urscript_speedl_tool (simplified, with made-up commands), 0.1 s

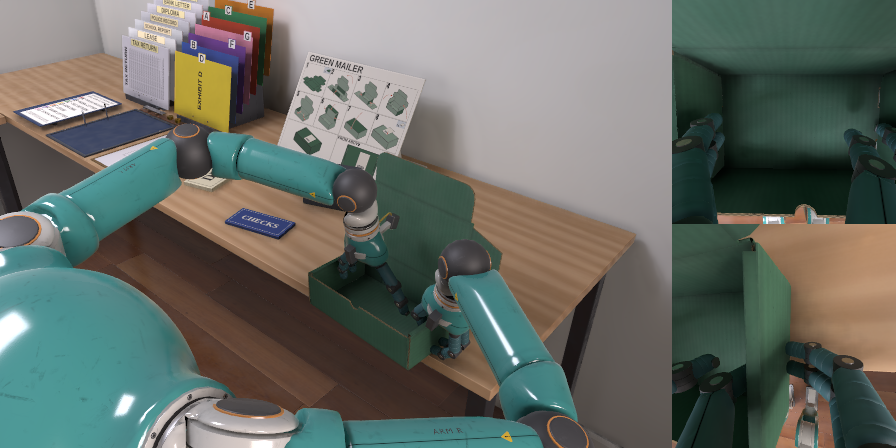R 169 706 792, -6 94 35, 70 29 -65, 5, tips 0 -13 143, 12 9 142, -12 8 142. L 68 669 900, 17 97 19, 65 3 -76, 126, tips 0 76 145, 12 -75 146, -12 -75 146. Base. Camera 1487, 0 51 86, 100 0 0

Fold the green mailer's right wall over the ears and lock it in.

right: speedl(in_tool([0.004, 0.000, 0.002, -0.26, -0.03, -0.03]), a=5)
right: rq_move(255)
right: set_thumb([0.000, 0.000, 0.000])
right: set_index([0.000, 0.000, 0.000])
right: set_middle([0.000, 0.000, 0.000])
left: speedl(in_tool([0.032, 0.017, -0.141, -0.04, -0.13, -0.32]), a=5)
left: rq_move(1)
left: set_thumb([0.000, 0.000, 0.000])
left: set_index([0.000, 0.000, 0.000])
left: set_middle([0.000, 0.000, 0.000])
set_base([0.000, 0.000, 0.00])
